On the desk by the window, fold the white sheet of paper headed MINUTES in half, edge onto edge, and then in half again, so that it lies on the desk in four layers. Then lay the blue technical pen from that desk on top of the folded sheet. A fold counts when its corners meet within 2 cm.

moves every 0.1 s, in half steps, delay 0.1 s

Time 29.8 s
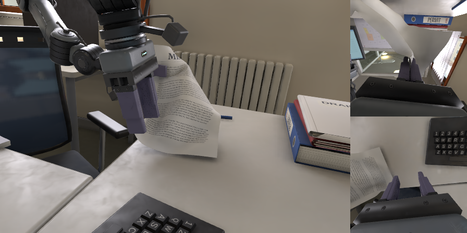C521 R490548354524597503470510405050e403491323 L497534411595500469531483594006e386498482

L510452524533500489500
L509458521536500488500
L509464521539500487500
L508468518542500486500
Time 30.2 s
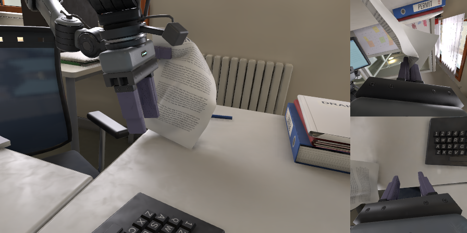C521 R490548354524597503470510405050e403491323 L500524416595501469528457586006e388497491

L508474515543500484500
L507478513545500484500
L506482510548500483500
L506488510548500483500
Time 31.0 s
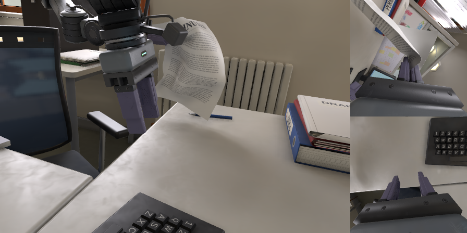C521 R490548354524597503470510405050e403491323 L502517421595500469512407535006e395494502

L503500504542500486500
L502500501533500489500
L502500501524500493500
L500500500514500496500
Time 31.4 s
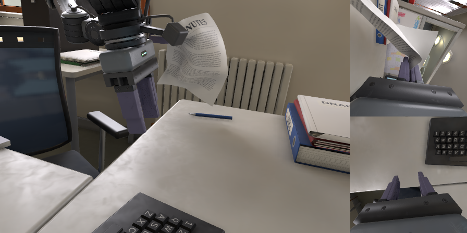C521 R490548354524597503470510405050e403491323 L503517422595500469502400507006e398493503

hold
hold
hold
hold
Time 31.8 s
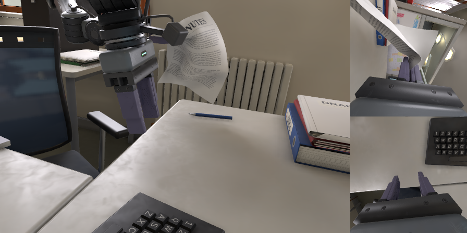C521 R490548354524597503470510405050e403491323 L503517422595500469501400503006e399493504

hold
hold
hold
hold
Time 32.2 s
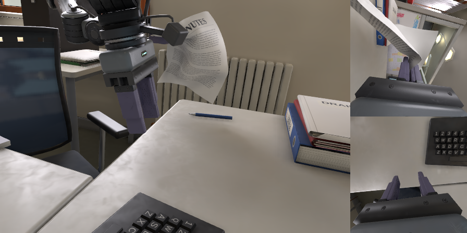C521 R490548354524597503470510405050e403491323 L503517422595500469501400503006e398493504

hold
hold
hold
R500494491501498498490 L496502486505500498500
R499490481503498495480 L489502469509500496500
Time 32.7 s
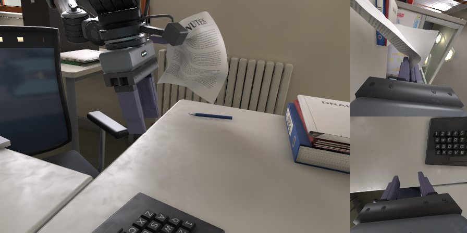C521 R490548354524597503470510405050e403491323 L503517422595500469501400503006e398493504

R497484469506500494500 L484502455512500495500e505512469
R493480462506500494470 L479504446516500495500
R496478461507500492500 L479508441519500494500
R496476457508498493477e475498475 L479514441520500493500
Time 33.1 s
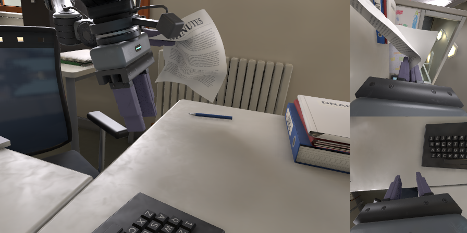C521 R489545348528596506471515405033e400490318 L499517413595500469498400494006e399496498

R494478456508498493500e477496476 L479528441522500494500
R496480461508500493490e478488465 L481542447522500494500
R498482470506500494500e484484462 L481552451515500497500
R498488478e489486469 L484554457507498499500
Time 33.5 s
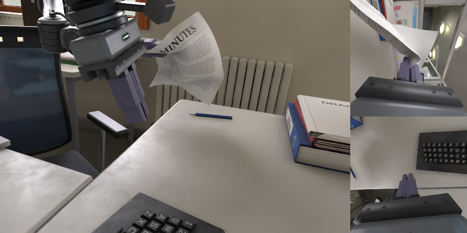C521 R488540339533594512473522406000e394489312 L495524400595500469493403478006e399499486

R499494490501500498500 L488556464504498505500
L488556471504498509500
L490548481503498511500
L493536487502498508500
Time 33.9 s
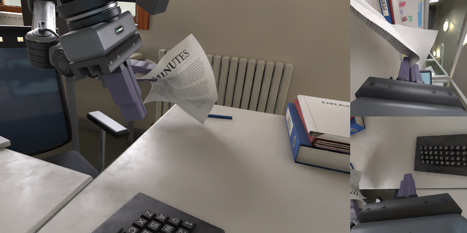C521 R488538336535593513473524407000e393487308 L492536392595504470496404474006e398500474

L497520494502498505500
hold
hold
hold
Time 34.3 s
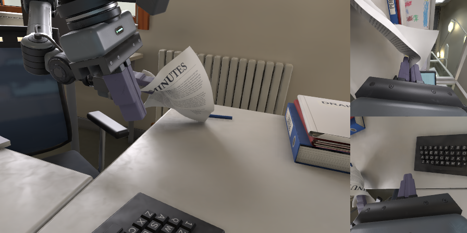C521 R488538336535593513473524407000e393487308 L491541390595508471500404473006e397500470

hold
hold
hold
Le523502508
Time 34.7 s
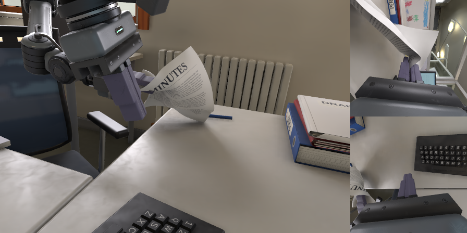C521 R488538336535593513473524407000e393487308 L491541390595508471500404473006e397500470

Le543502512
Le548498512
Le548496508
Le549496506
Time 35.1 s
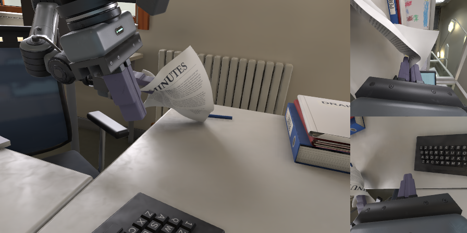C521 R488538336535593513473524407000e393487308 L491540390595508471500404473006e404500472

Le548494503
Le547492501
L500510496501500503500
L498524487
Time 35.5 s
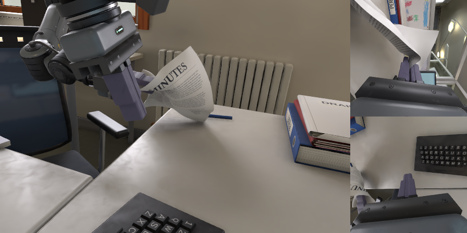C521 R488538336535593513473524407000e393487308 L491541390595508471500404473006e415499473

L492538477501498507500
L490550472499496511500
L489558469497496514500
L490562467496498516500
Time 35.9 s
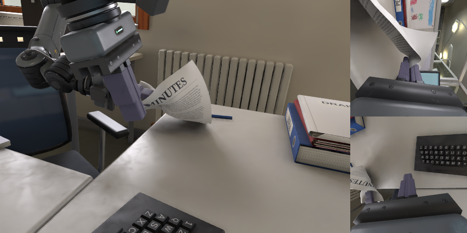C521 R488538336535593513473524407000e393487308 L490548386595513472505404473006e413499465

L488564468493498521500e497494446
L488564471491496525500e501492453
L493554476489498524500
L494546481487498520500
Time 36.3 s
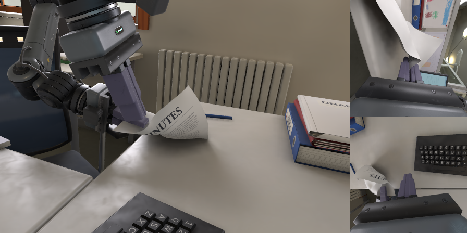C521 R488538336535593513473523407000e393487308 L487562379593525474520404479006e411498453

L497536489487498516500
L498526492487500511500
L499514497
L500506500
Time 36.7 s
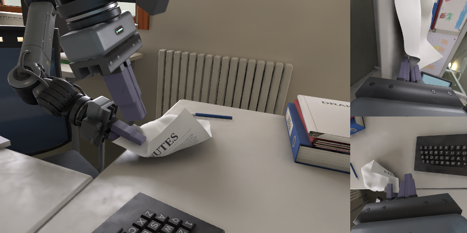C521 R488538336535593513473524407000e393487308 L486570376590533472531406489006e410497448

L500500500499500502500
hold
L500500500
hold
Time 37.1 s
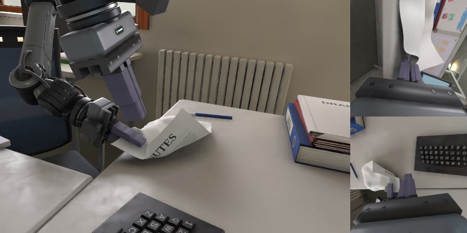C521 R488538336535593513473524407000e393487308 L486571376589534471533406490006e410497449

hold
hold
hold
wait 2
R500494516500500500510e507494492
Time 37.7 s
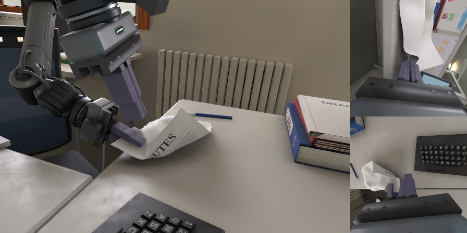C521 R488538336535593513473524407000e393487308 L486571376589534471533406489006e410497448

R500486534502502501500e516488488
R502482551501510503500e531486494
R503482565500516504513e548486503
R507488579499522506500e564484512
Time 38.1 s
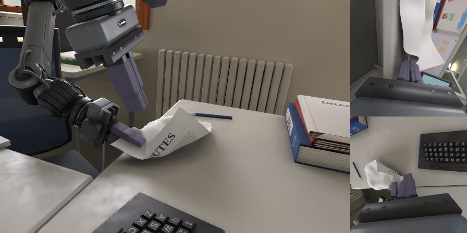C521 R488536343534593513470524408006e397485306 L486571376589534471532406489006e410496448

R511496585498526508505e579478522
R513506585497530510500e585476532
R515516581497532510504e586474542
R519528578498534508500e581474548
